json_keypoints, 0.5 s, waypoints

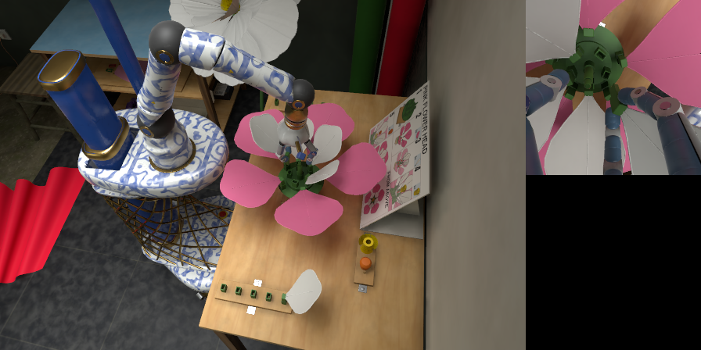R 462 -6 986, -15 -1 -99, -98 13 15, 44, tips 0 -60 146, 13 7 148, -14 7 148. Base. Camera 635 -702 1933, -21 53 -82, 97 21 -11
{"arm": {"points": [480.2, -4.1, 1105.0, 493.8, -9.9, 981.7, 430.8, -1.3, 991.1], "thumb": [0.0, -60.1, 146.4], "index": [13.4, 7.0, 147.6], "middle": [-13.6, 6.9, 147.7]}, "base": [0.0, 0.0, 0.000]}

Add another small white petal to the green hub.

{"arm": {"points": [481.1, 9.6, 1050.1, 486.6, 8.9, 927.8, 438.1, 9.5, 935.4], "thumb": [0.0, -59.5, 146.5], "index": [1.6, 5.8, 142.6], "middle": [-1.9, 5.0, 142.8]}, "base": [0.0, 0.1, 0.000]}
